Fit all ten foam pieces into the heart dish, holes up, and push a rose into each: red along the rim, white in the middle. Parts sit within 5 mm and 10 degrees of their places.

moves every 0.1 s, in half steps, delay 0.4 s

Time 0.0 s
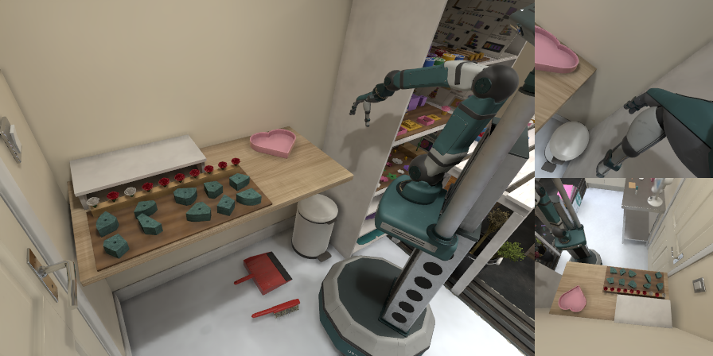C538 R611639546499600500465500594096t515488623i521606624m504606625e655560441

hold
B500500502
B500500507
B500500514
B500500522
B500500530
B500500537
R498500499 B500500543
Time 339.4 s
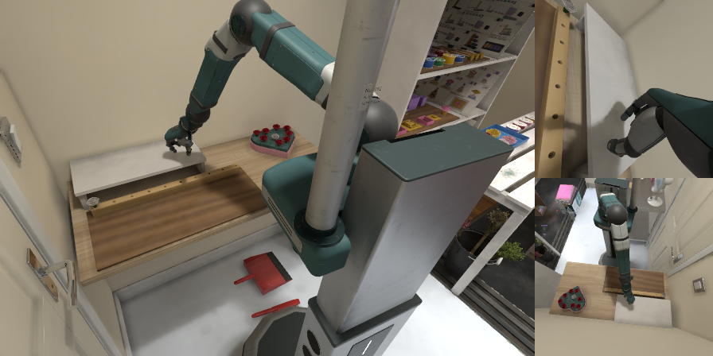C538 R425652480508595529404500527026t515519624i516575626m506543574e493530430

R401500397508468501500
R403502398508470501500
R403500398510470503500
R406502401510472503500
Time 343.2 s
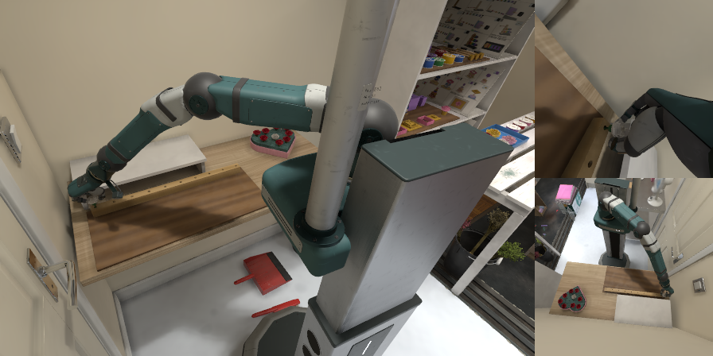C538 R367662425486589543405500468020t515522624i516569625m506543570e470561400

R567462559498512499500
R592480582498516499500
R605496592500518500500
R608500595501520498500
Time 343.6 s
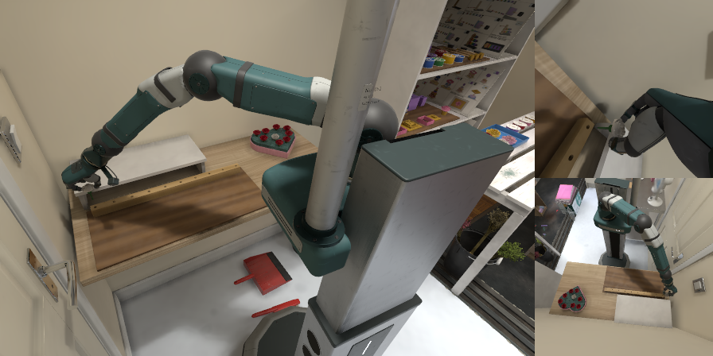C538 R368650426485589543405500468019t515522624i516569625m506543569e472549400

R608500597501520498500
R609500598501522498500
R611500598501524498500
R611500600498524499500
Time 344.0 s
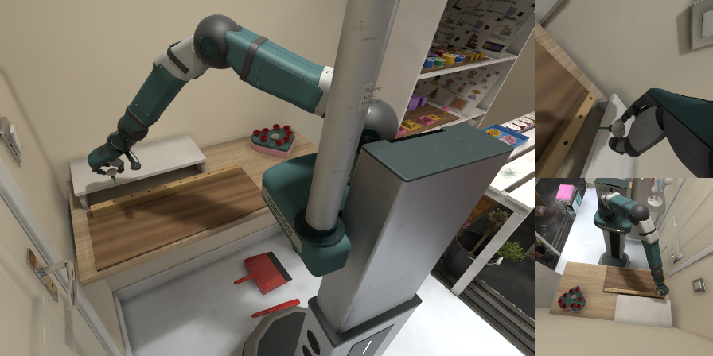C538 R385644440489589544402499478019t515523624i516569625m506543569e478535407

R609500600501524498500
R609500598501524498500t501502500
R611500600500526500500
R609500598500526500500
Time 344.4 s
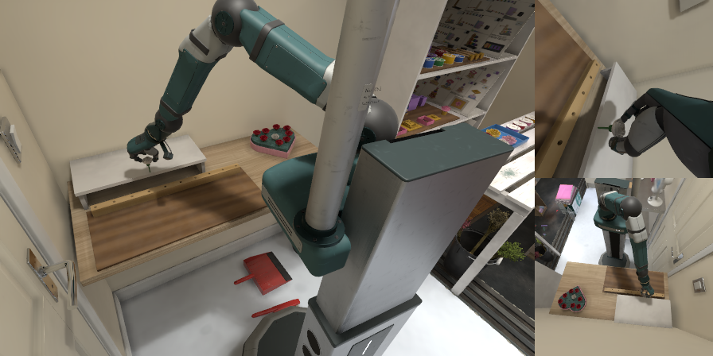C538 R411644461498589545400500495018t515523624i516569625m506543569e489525419

R609500600501526498500
R609500598501526498500
R611500598500528500500
R613500599500528500500
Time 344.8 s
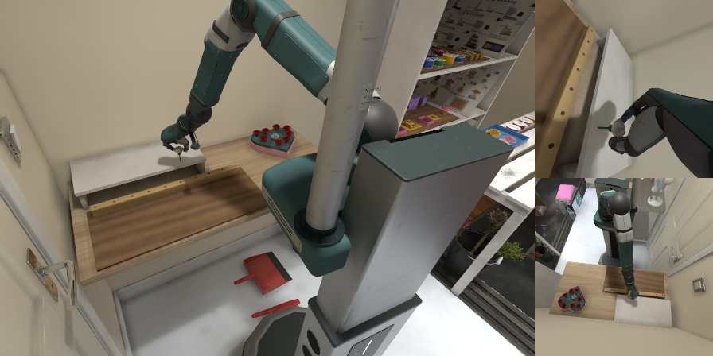C538 R430644478504589545401500510018t515523624i516569625m506543569e495522426

R613500601501526498500
R611500598501526498500
R612500597500526500500
R612498597502526501500
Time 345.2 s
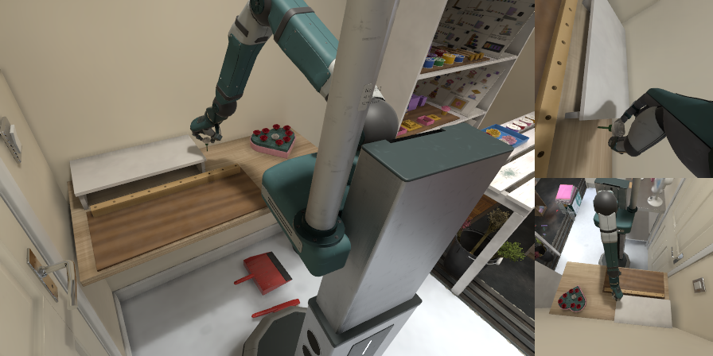C538 R452645497513589543404500529018t516523624i516568625m506543569e505520435

R611498598502526501500
R611500598500524500500
R612500597501524498500
R612498597501524498500
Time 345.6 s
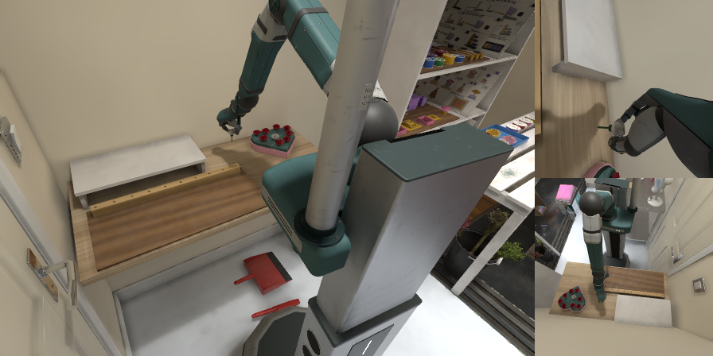C538 R475645516521589540411500546018t516523624i516568625m506543569e516521444

R611500594500522500500
R606500590502522501500
R588512574502516501500
R558532548503510499500t501502500
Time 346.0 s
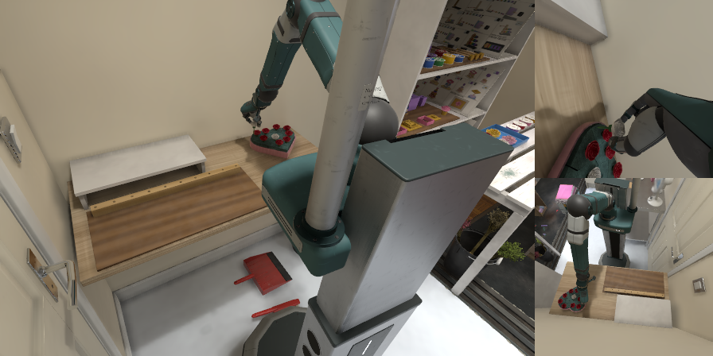C538 R497645535528589535421500561018t516523624i516568625m506543569e527525452

R530544524501504498500
R512542510500502500500
R503530503t500502500
R500514500
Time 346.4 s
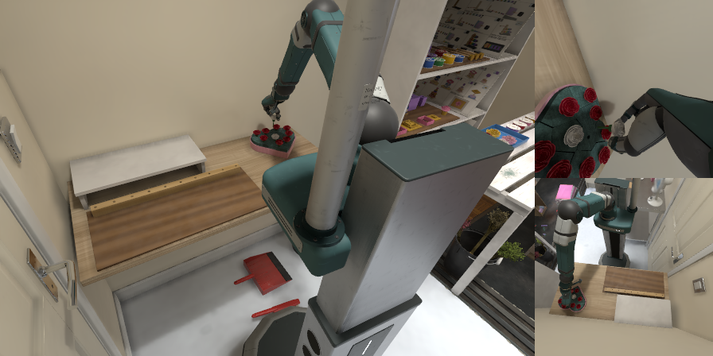C538 R518645553533589531431500572018t516523624i516568625m506543569e536532459

hold
Rt500503500i500497500
hold
R500500500
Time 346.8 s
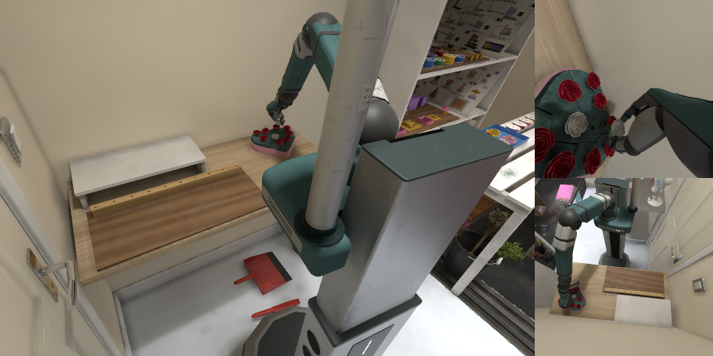C538 R522653556534589530433501574018t516523624i516568625m506543569e538540462

Rt500504499i500496499
hold
hold
R501504498504498499500
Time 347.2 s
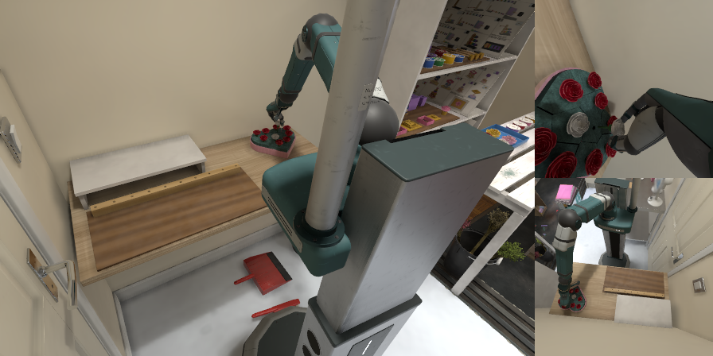C538 R522654556534589530433500574017t516524625i516568625m506543569e538540462

R501506498508494496500
R501510498510492495500
R501510498510494495500
R502514501507496498500
R502518501
R500522500t499503500
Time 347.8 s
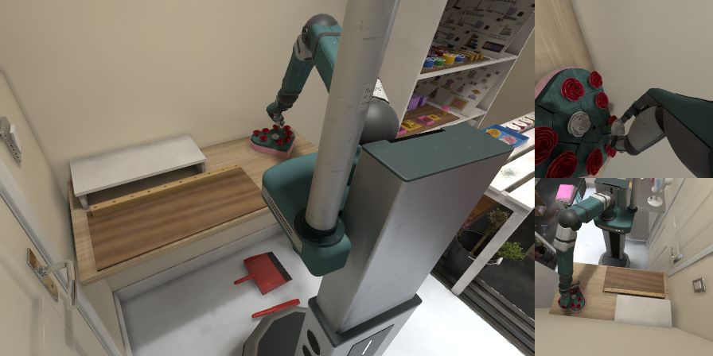C538 R522655556534587534431499572016t516524624i515567625m506543569e538541462

R500524500
R501526498
R503530497
R503526499
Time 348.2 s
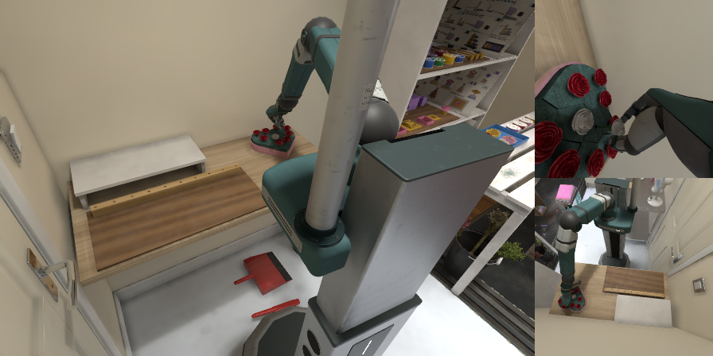C538 R522657556535585538429497571016t516525624i515567625m506543569e538543463

R500520500
hold
hold
hold
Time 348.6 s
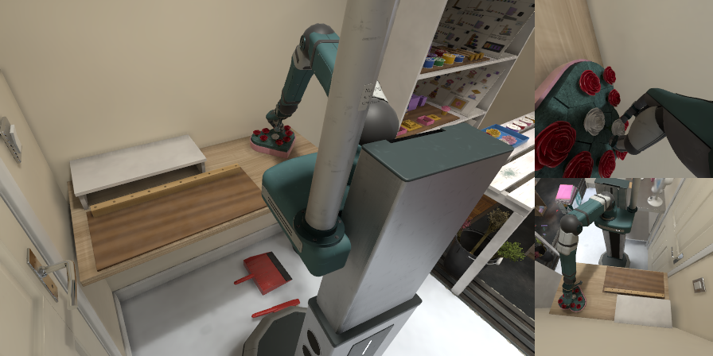C538 R523663556535586538429497571016t515525625i515567625m506543569e537547464

R500500500500500500500
hold
Rt500501500i500499500
Rt500499500i500501500
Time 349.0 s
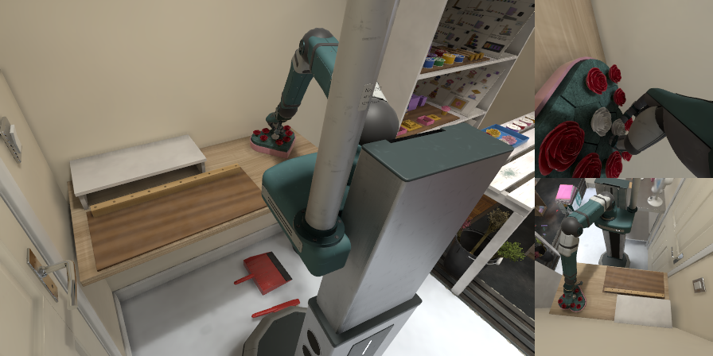C538 R522665556535585538429497571016t515525625i515567625m506543569e537549464

Rt500497500i500503500
Rt500494500i500505500
Rt500494500i500506500m500500502
Rt500496500m500500504
hold
Ri500501500m500500503
hold
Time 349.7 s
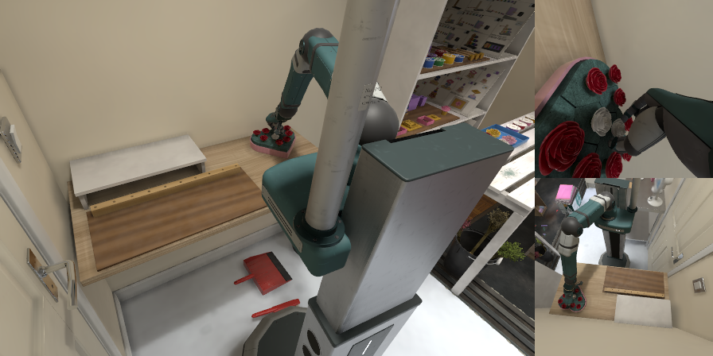C538 R522665556535585538429497571022t515521625i515571625m506543569e537549464

R500496500
R500484500
R500468500
R500452500
R501444498497502501500
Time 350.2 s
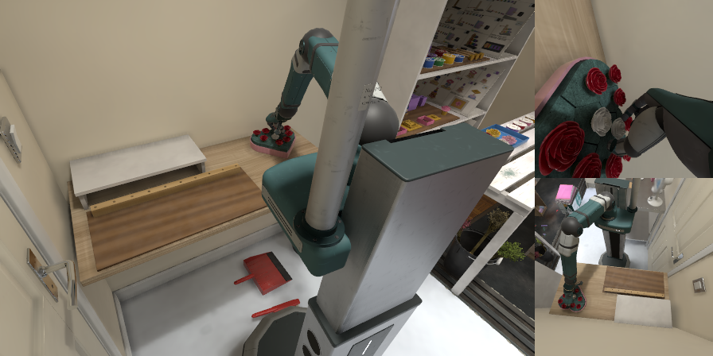C538 R522665556535585538429497571026t515518625i515575625m506543574e537549464

R502440492491508508500
R506442487485518514500
R507454483479526521500
R508468482476530524500
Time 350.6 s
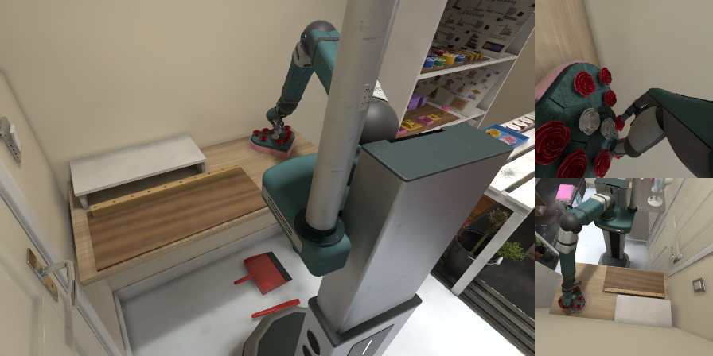C538 R522656556535586538430497571026t515518625i515575625m506543574e538542463

R507480485481526519500
R506486489488520513500
R504494495494510506500
R503498499497504503500
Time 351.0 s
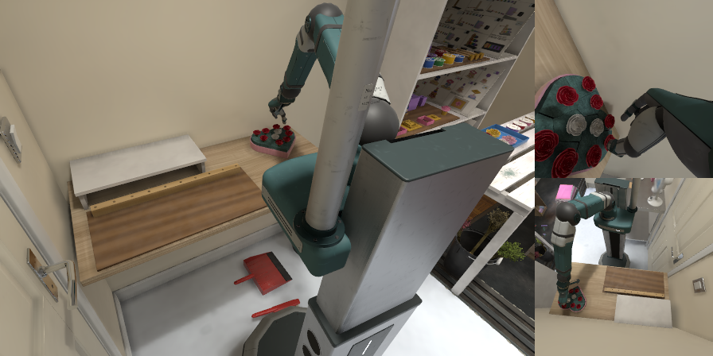C538 R523648552529593524440498580026t515518625i515575625m506543574e539534460

hold
hold
R504490480499504504500t500495500i500506500
R510480457498510508500t500483500i500518500
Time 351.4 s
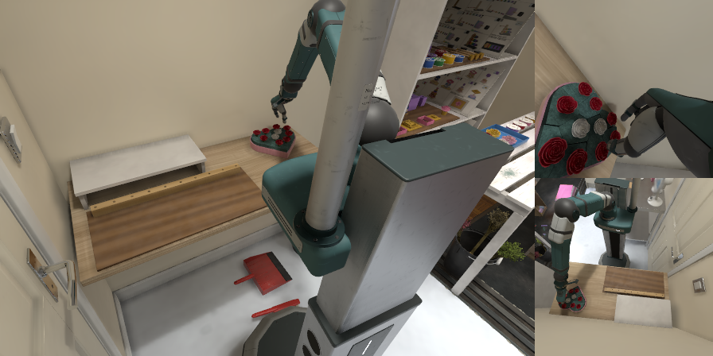C538 R524646550524596513450500587026t515518625i515575625m506543574e540531459

R516468430494518513500t500473499i500528499
R520460412493522517500t500476498i500524498
R520456404490526518500
R521456402492526518500
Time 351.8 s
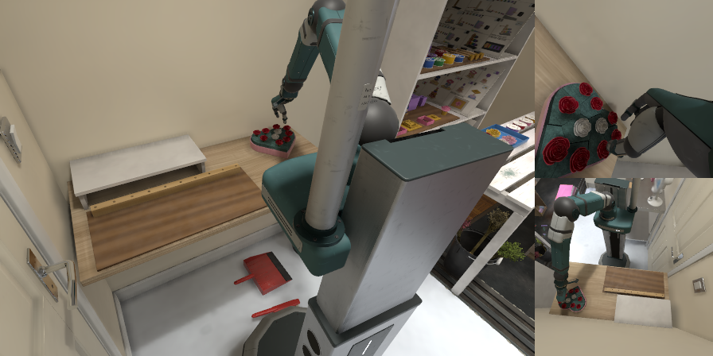C538 R524644548522597512452500588030t515515625i515578625m506543574e540530458

R523458402492526518500
R522460404493526517500
R519466422493522515500
R513476445497516510500
